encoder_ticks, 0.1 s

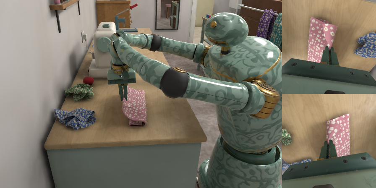R joints 125 22 -81 79 149 -134 19, 631 -112 230, -5 0 -100, -100 2 5, 5. L joints 132 10 -91 68 149 -123 10, 635 38 230, -5 1 -100, 100 -3 -5, 5. Torso joints 65. Base. Camera 622 902 686, -6 -89 -46, -100 7 0
3474,2302,1126,2943,3739,528,2266,5,3547,2161,1007,2824,3743,653,2163,5,65,0,0,2048

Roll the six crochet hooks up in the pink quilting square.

3480,2293,1128,2920,3739,521,2256,4,3549,2151,1009,2802,3743,647,2154,4,65,0,0,2048
